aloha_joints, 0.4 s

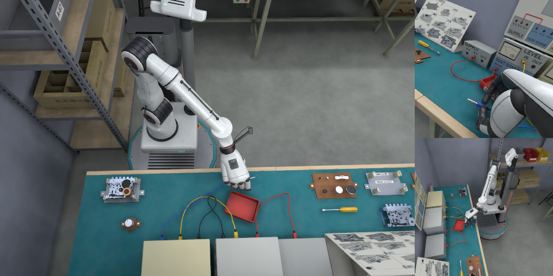R joints -59 -7 135 -76 28 103, 386 411 26, 9 28 -95, 97 18 14, 0, tips 25 50 154, 27 78 157, 9 62 100, -14 58 89, -31 57 80. Torso joints 304. Base. Camera 731 223 1164, -44 1 -90, 1 100 1
[-1.023, -0.130, 2.356, -1.322, 0.492, 1.791, 0.00, 0.025, 0.050, 0.154, 0.027, 0.078, 0.157, 0.009, 0.062, 0.100, -0.014, 0.058, 0.089, -0.031, 0.057, 0.080, 0.304, 0.000, 0.000, 0.000]

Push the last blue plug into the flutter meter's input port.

[-0.936, -0.186, 2.283, -0.782, 0.609, 1.257, 0.00, 0.026, 0.058, 0.151, 0.027, 0.071, 0.153, 0.009, 0.063, 0.096, -0.015, 0.059, 0.085, -0.030, 0.058, 0.077, 0.304, 0.000, 0.000, 0.000]
